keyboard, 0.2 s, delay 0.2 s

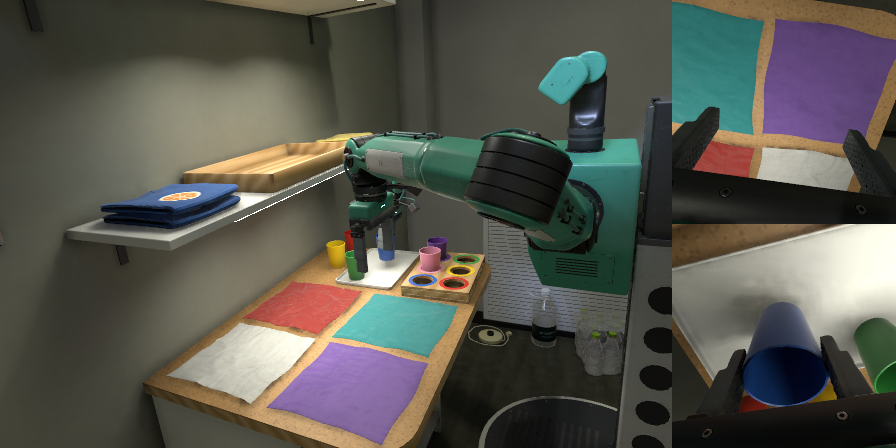R 115 506 1392, -15 99 9, -51 0 -86, 63. L 48 342 862, 0 100 0, -51 0 -86, 110. Base. Camera 601, -3 30 95, 100 10 0

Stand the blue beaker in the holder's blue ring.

R> d4 r7 s28 x2
